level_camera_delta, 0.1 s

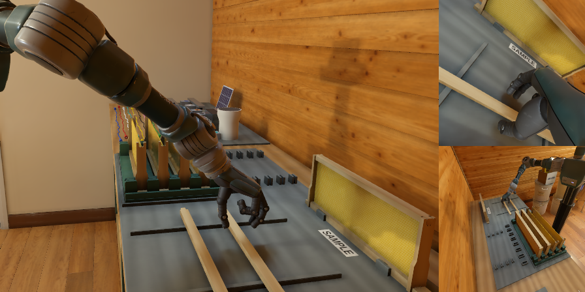R 58 390 842, 1 100 0, 97 -1 23, 46, tips 15 16 125, 24 77 125, 7 77 126, -10 40 66, -21 39 59. Base. Camera 1323, 1 25 97, 100 -3 0

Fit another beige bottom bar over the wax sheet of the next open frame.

R507515493500497500499t500500500i500499500r500500499l500499499 B500500500
